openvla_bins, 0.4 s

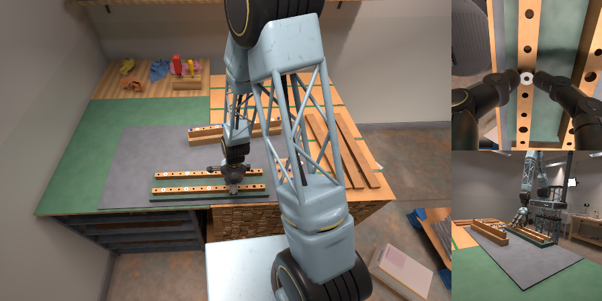R 28 150 955, -1 60 80, -4 -80 60, 13, tips 0 -20 176, 30 111 167, 0 17 179, -30 111 168. Camera 939, 0 -60 -80

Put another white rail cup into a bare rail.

128 129 129 128 128 128 25 128 124 129 128 128 128 128 132 129 128 128 128
